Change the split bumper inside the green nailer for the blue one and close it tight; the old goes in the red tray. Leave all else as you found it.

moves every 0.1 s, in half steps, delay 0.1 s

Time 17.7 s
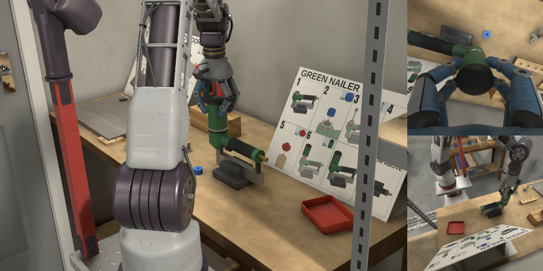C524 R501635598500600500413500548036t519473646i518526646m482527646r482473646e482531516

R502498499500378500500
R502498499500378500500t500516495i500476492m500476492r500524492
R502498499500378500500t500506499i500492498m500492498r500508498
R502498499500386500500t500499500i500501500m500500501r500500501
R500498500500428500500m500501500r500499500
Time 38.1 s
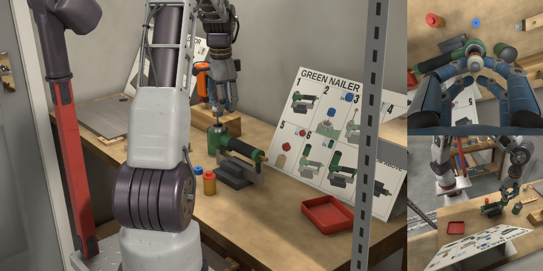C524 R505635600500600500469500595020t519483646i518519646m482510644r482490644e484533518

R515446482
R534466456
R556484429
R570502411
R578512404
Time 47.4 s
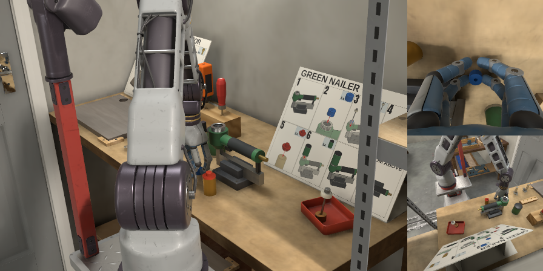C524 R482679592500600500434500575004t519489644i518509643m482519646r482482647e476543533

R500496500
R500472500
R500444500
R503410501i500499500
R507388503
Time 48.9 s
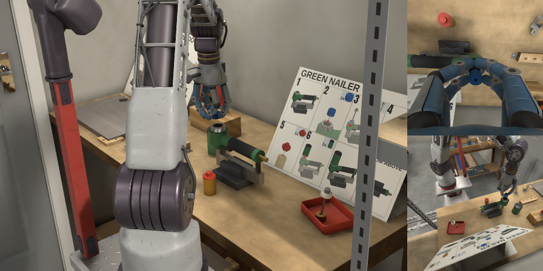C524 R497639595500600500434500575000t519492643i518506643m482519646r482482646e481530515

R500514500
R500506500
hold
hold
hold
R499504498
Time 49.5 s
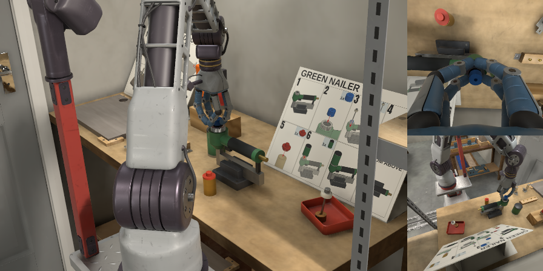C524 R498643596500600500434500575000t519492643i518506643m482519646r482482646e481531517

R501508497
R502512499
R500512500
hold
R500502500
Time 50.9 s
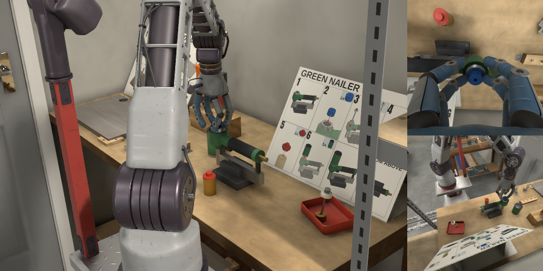C524 R498645595500600500434500575032t519475647i518523647m482522646r482476647e482532517

Rm500502500r500499500
R500496500m500499500r500501500
R502482496
R510466489500502500500
R533470469501506502500m500499500
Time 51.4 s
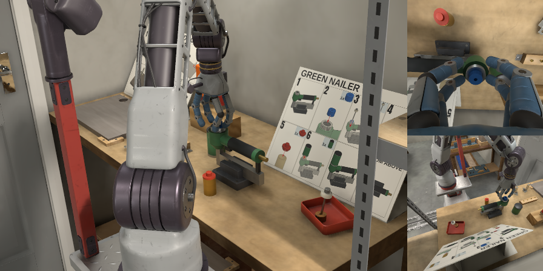C524 R498644595500600500434500575036t519474647i518526647m482527647r482473647e481532517

R556486445502510503500
R579500425500512504500
R588506414500514504500
R593510409500514504500
R592514408500514504500
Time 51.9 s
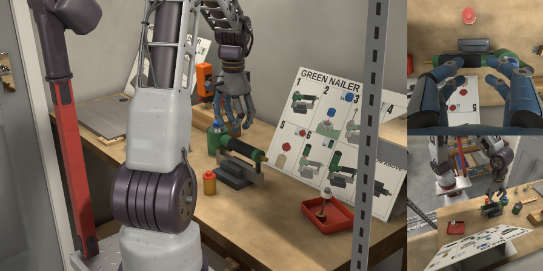C524 R514641580497600501441497581036t519474647i518526647m482526647r482474647e487527506

R592516408500516504500
R592518408500516504500
R592520408500514504500
R593520409499514505500
R593522409498514504500
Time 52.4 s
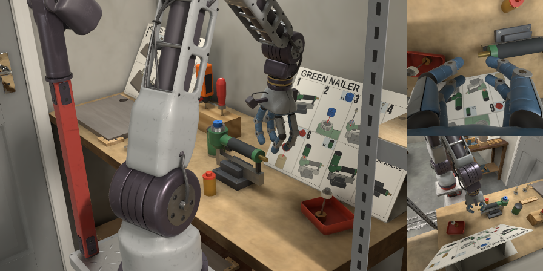C524 R538645555492600504453493588036t519474647i518526647m482526647r482474647e496525495

R591524410499516503500
R587526413500514504500
R582526418499514505500
R566524435498510504500
R545522454498508501500
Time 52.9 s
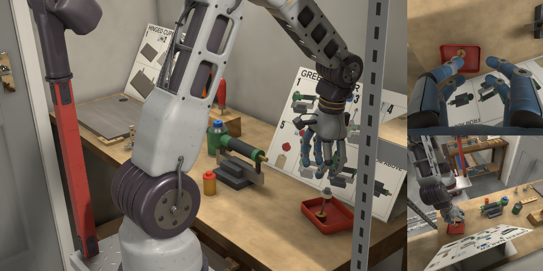C524 R561651532487599505466491593037t519474647i518526647m482526647r482474647e510528489

R523514477
hold
hold
hold
R497520499501500502500t500501500i500499500m500499500r500501500
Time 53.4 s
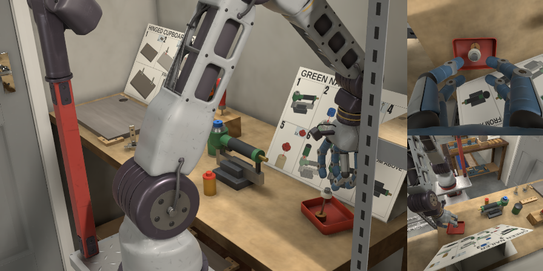C524 R567654526486599505469491595037t519474647i518526647m482526647r482474647e515529488

R497538499503500505500
R497544499
R496536500t500502500i500498500m500498500r500502500
R497522502t500505500i500495500m500495500r500505500
R498508501t500509500i500492500m500492500r500508500
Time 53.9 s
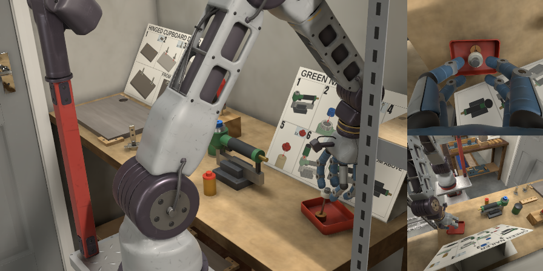C524 R566662526484599506469489594034t519475647i518525647m482525647r482475647e520532490

Rt500506500i500495500m500495500r500510500
Rt500506500i500495500m500495500r500505500
Rt500502499i500498499
Rt500505498i500492497m500494498r500504498
Rt500509496i500486495m500489496r500510496
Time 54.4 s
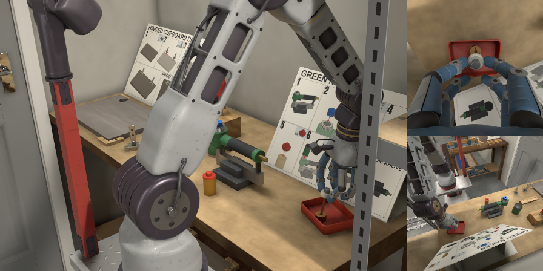C524 R566663526484599506469489594024t519482647i518521647m482517647r482484647e520533491

Rt500512495i500482493m500487494r500513494
R500498500i500483494m500490496r500510496
R502484499i500483494
R504466500
R506456499t500511496
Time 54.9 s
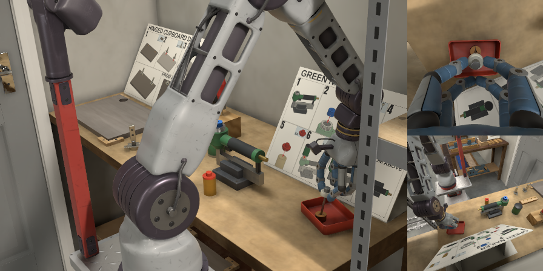C524 R566662526484599506469489594022t519483646i518520646m482507642r482494642e519532490

R504454502
R488442519499500498500
R469434542498500497500
R451432562497500495500
R439440577498500497500
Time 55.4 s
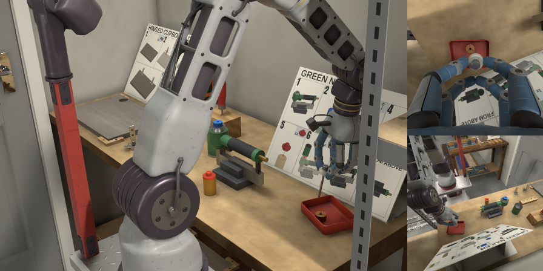C524 R564648530486599506469490595022t519483646i518520646m482507642r482494642e511527488

R431446583498500497500
R429452587498500497500
R425456589500500496500
R425462589500500496500
R424466587500500496500
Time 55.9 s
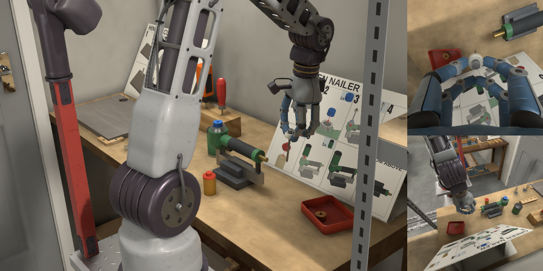C524 R546634552491600503469494595022t519483646i518520646m482507642r482494642e497523491

R423468589498500497500
R422470591498500497500
R424474590500500496500
R422476591500500496500
R422480591500500496500
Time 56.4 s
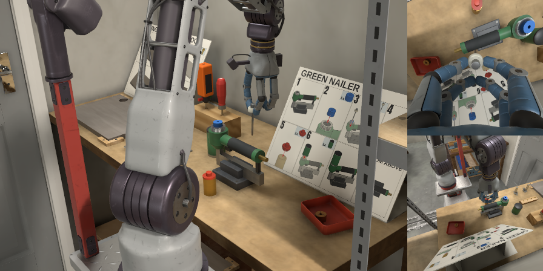C524 R526625576496600501469497595022t519483646i518520646m482507642r482494642e489524499

R424486587498500497500
R431492579498500497500
R447504562
R462512542502500499500
R480512521502500499500
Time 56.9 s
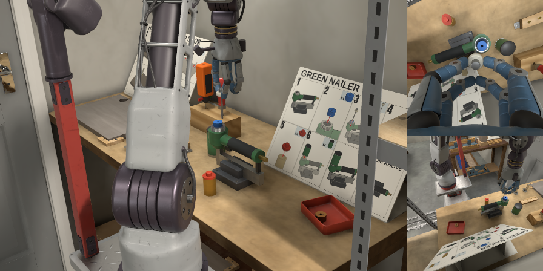C524 R508622597500600499468500595022t519483646i518520646m482507642r482494642e484529512

hold
hold
hold
R502506499
R503512498
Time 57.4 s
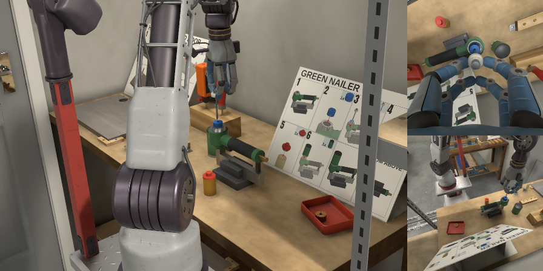C524 R505624600500600500469500595022t519483646i518520646m482507642r482494642e483530514

R502516499
R500518500
R500524500
R502532499
R500540500
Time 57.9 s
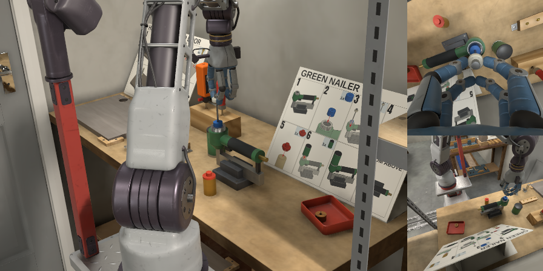C524 R505628599500600500468500595022t519483646i518520646m482507642r482494642e484531515

R500546500
R500548500
R500544500
R500534500
R500524500
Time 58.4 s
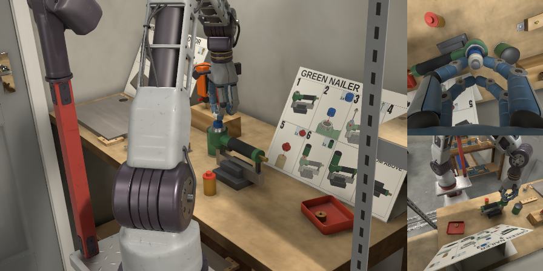C524 R506640599500600500468500595022t519483646i518520646m482507642r482494642e485533519

R500512500
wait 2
Rt500506498i500491497m500498499r500502499
Rt500499500i500499500m500499500r500501500
Ri500501500m500501500r500499500
Rm500501500r500499500
Rt500499500i500501500m500501500r500499500
Ri500501500m500502500r500498500
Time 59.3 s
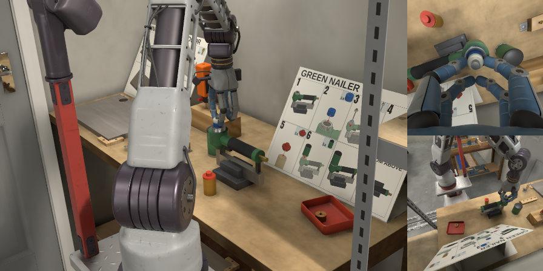C524 R506643599500600500468500595026t519480647i518522647m482508643r482492643e485534520

Rt500495500i500505500m500506501r500494501
Rt500493500i500507500m500513502r500486502
Rt500495500i500505500m500514503r500486503
Ri500502500m500512503r500488503
Ri500499500
R500484500i500498500m500504501r500496501
